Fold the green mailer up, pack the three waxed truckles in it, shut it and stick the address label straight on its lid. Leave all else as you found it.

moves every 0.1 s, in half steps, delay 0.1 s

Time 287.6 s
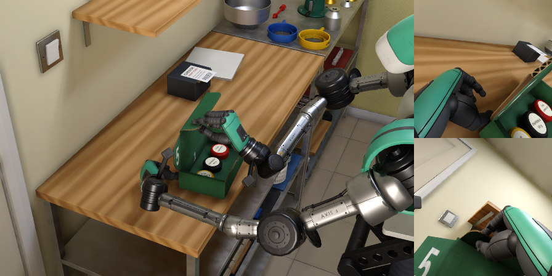C537 R497710545408506538494400503000t515541623i516553626m506545563r490543556l478542551e596710590 L479750547556553564576500435016t515475624i515431626m506457574r490460566l479461560e544720460

R500540500t500496500
R499538502t500496500i501496498 Lt501505501
R497532503t500496500i501496498 Lt502504500
R495526504t500491501i499505497m500499504r500499504l500499503
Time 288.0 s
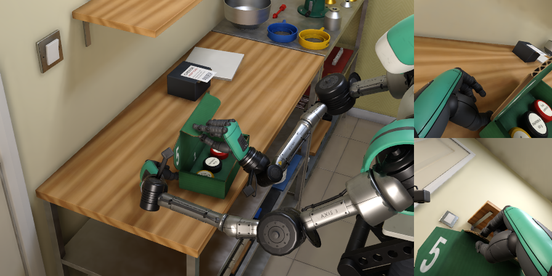C537 R498716545407503537498400501000t514538623i515560627m506545563r490543556l478542551e596713588 L479750547556553564575500434018t515476625i515431626m506457574r490460566l479461560e544720460

R493522504t500486501i499512495m500498507
Ri500513494m500500505r500497504l501498506
R497504503t500494501i500509496m500500502r500499505l500499503 Lt501503500
R501486502499502496500i501502498m500500505l500500503 L502500499
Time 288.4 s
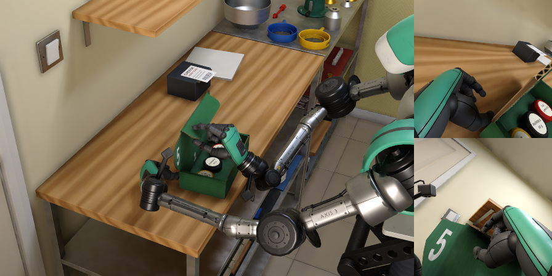C537 R497720545407503537497400501019t514526624i514576624m506543569r490541560l478540554e596714587 L479750547556553564575500434018t516477624i515431626m506457574r490460566l479461560e544720460

R502468501497502490500t501500500i501497500r500501503l500500502e499482519 L499500498t500501500
R501454502491502477500i501494501m500500503r500500502e500474529 L489498491
R501448502486502466500i500493502m500500502r500500502e504472534 L477494477t499500500
R502448501482502457500i500493502l501500501e505474532 L473492456500494500500t499498500
